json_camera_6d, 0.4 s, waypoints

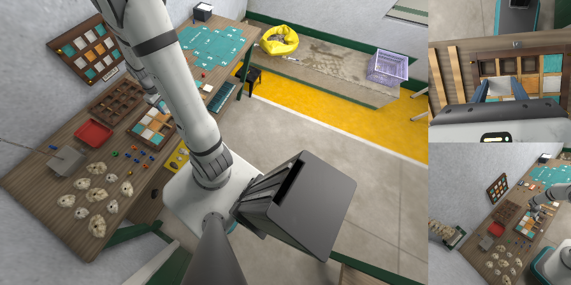R -240 -174 722, 16 45 88, -49 81 -33, 49. Base. Camera 1486, 0 -41 -91
{"arm": {"position": [-0.240, -0.174, 0.722], "rotation": [0.858, 0.372, -0.354, -0.486, 0.810, -0.329], "gripper": 0.049}, "base": [0.000, 0.000, 0.000]}

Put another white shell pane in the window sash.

{"arm": {"position": [-0.248, -0.082, 0.706], "rotation": [0.846, 0.344, -0.407, -0.486, 0.813, -0.322], "gripper": 0.044}, "base": [-0.001, 0.000, 0.000]}
